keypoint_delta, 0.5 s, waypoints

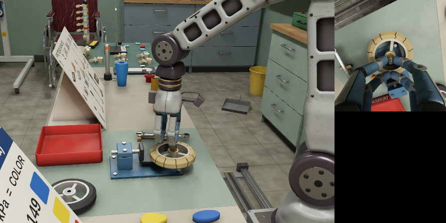R 19 461 881, 0 100 0, -19 0 -98, 7, tips 19 -11 146, 18 12 146, -18 6 143, -18 -5 143. Camera 551, 2 39 92, 100 -4 0

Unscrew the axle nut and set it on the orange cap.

R502499489485500493510501510t500513494i500482492m500490495r500511495
